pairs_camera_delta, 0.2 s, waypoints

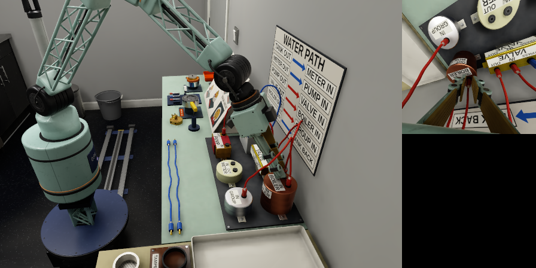R 249 110 870, 47 83 30, 41 -51 76, 20. Camera 701, 0 -84 -55

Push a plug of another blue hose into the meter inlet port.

position x=-2 y=-5 z=-2
